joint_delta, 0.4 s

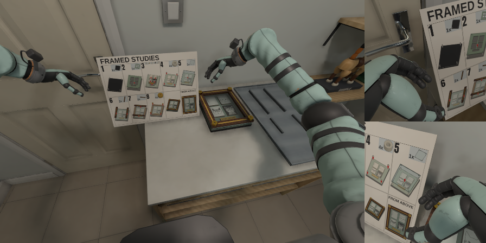R joints 64 55 -28 72 114 -88 60, 621 -243 208, -20 60 -77, 97 4 -22, 40, tips 13 13 105, 20 65 106, 6 66 105. L joints 73 64 -51 73 124 -74 55, 617 247 208, -20 -59 -78, -97 3 23, 41, tips 13 -13 104, 20 -66 105, 5 -66 105. Torso joints 254. Base. Head -12 42. Camera 135 -17 527, 64 -15 -76, -20 -98 2

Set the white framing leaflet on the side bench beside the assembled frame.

R519547492552524510527501t500500500i500500500m500500500 L499528549551489476540501t500500500i500500500m500500500 T457 B500500500
